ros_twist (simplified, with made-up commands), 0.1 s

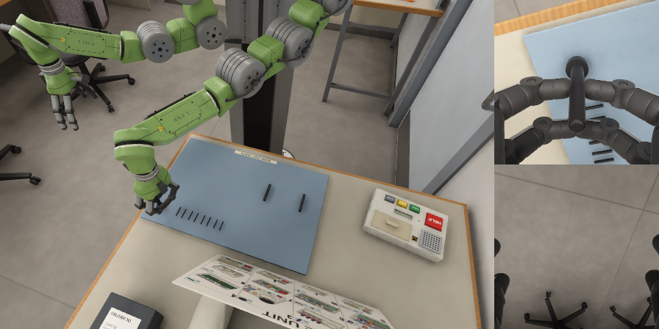R 336 -522 946, 0 0 -100, 99 11 0, 126, tips 18 -74 147, 18 74 147, -18 74 147, -18 -74 147. L 566 -180 854, 0 -1 -100, -91 41 0, 5, tips 18 10 130, 18 -11 131, -18 -5 128, -18 5 129. Base. Camera 922 140 1579, -59 -12 -80, -19 98 0

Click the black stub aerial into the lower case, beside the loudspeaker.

right_twist: {linear: {x: 0.000, y: 0.000, z: 0.000}, angular: {x: 0.00, y: 0.00, z: 0.00}}
right_gripper: {position: 0.126}
right_thumb: {thumb_x: 0.000, thumb_y: 0.000, thumb_z: 0.000}
right_index: {index_x: 0.000, index_y: 0.000, index_z: 0.000}
right_middle: {middle_x: 0.000, middle_y: 0.000, middle_z: 0.000}
right_ring: {ring_x: 0.000, ring_y: 0.000, ring_z: 0.000}
left_twist: {linear: {x: 0.005, y: 0.002, z: 0.039}, angular: {x: 0.00, y: 0.00, z: 0.00}}
left_gripper: {position: 0.000}
left_thumb: {thumb_x: 0.000, thumb_y: 0.000, thumb_z: 0.000}
left_index: {index_x: 0.000, index_y: 0.000, index_z: 0.000}
left_middle: {middle_x: 0.000, middle_y: 0.000, middle_z: 0.000}
left_ring: {ring_x: 0.000, ring_y: 0.000, ring_z: 0.000}
cmd_vel: {linear: {x: 0.000, y: 0.000}, angular: {z: 0.00}}
